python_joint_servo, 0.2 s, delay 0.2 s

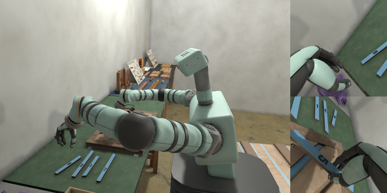R joints 71 61 -47 104 92 -73 24, 588 -153 76, 9 -7 -99, 64 77 1, 13, tips 13 26 104, 18 51 105, 3 52 104. L joints 126 80 -104 102 105 -60 58, 612 249 196, 0 0 -100, -98 18 0, 26, tips 13 -20 104, 18 -58 105, 3 -59 105. Torso joints 145. Base. Camera 184 867 638, 19 -93 -32, -98 -21 4
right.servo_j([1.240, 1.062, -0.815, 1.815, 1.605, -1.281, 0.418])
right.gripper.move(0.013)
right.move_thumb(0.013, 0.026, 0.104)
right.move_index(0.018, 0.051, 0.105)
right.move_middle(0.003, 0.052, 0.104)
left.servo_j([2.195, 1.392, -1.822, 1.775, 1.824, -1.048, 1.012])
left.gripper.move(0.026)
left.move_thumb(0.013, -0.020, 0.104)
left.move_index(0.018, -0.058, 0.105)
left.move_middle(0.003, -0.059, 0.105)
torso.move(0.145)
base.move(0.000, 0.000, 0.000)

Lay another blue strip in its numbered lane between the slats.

right.servo_j([1.132, 1.177, -0.695, 1.658, 1.926, -1.265, -0.187])
right.gripper.move(0.000)
right.move_thumb(0.014, 0.039, 0.100)
right.move_index(0.017, 0.043, 0.102)
right.move_middle(0.003, 0.049, 0.103)
left.move_thumb(0.012, -0.019, 0.104)
left.move_middle(0.003, -0.058, 0.105)
